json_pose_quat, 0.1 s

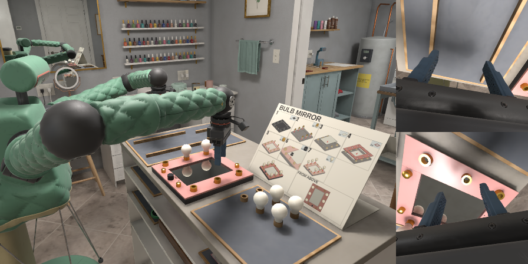R 706 -456 121, 0 0 -100, -65 -76 0, 60. L 610 7 133, 0 0 -100, 18 -98 0, 78. Base. Camera 308 -1269 552, 34 87 -35, 93 -37 -2
{"right": {"position": [0.706, -0.456, 0.121], "rotation": [0.001, -0.938, 0.346, 0.001], "gripper": 0.060}, "left": {"position": [0.610, 0.007, 0.133], "rotation": [0.001, 0.996, 0.089, 0.000], "gripper": 0.078}, "base": [0.000, 0.000, 0.000]}

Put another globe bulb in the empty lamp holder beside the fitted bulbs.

{"right": {"position": [0.721, -0.511, 0.119], "rotation": [0.000, -0.956, 0.292, 0.001]}}
